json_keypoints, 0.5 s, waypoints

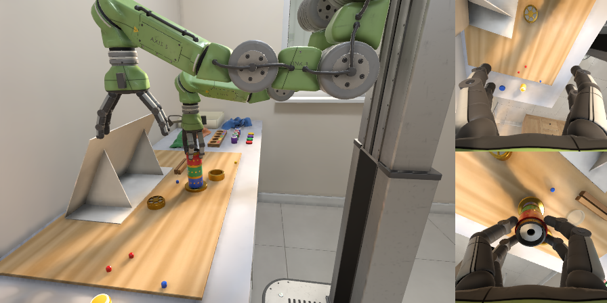R 498 -81 950, 1 1 -100, 53 -85 0, 41, tips 19 -28 146, 18 29 147, -18 30 147, -18 -30 147. L 552 197 1110, 0 0 -100, -96 -27 0, 126, tips 18 74 147, 18 -74 147, -18 -74 146, -18 74 147. Base. Camera 232 729 1260, 16 -93 -34, -99 -16 -2
{"right": {"points": [497.8, -81.8, 1070.0, 482.2, -55.1, 950.1, 514.6, -107.1, 949.9], "thumb": [18.7, -28.5, 146.3], "index": [18.4, 28.8, 146.9], "middle": [-18.4, 29.6, 146.7], "ring": [-18.4, -29.7, 146.6]}, "left": {"points": [551.9, 196.6, 1229.8, 481.6, 177.0, 1109.8, 622.3, 216.2, 1109.8], "thumb": [18.4, 73.7, 146.6], "index": [18.4, -74.0, 146.5], "middle": [-18.4, -73.9, 146.3], "ring": [-18.4, 73.8, 146.5]}, "base": [0.0, 0.0, 0.000]}

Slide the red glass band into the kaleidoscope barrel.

{"right": {"points": [497.7, -82.0, 1085.1, 477.0, -47.1, 965.2, 519.6, -115.4, 965.0], "thumb": [18.7, -37.2, 146.3], "index": [18.4, 38.5, 146.9], "middle": [-18.4, 38.2, 146.7], "ring": [-18.4, -38.8, 146.6]}, "left": {"points": [565.2, 156.2, 1190.7, 505.6, 154.9, 1070.9, 623.9, 157.7, 1070.5], "thumb": [18.4, 58.0, 146.9], "index": [18.4, -54.6, 147.0], "middle": [-18.4, -53.2, 146.7], "ring": [-18.4, 54.5, 146.9]}, "base": [0.0, -0.1, 0.000]}
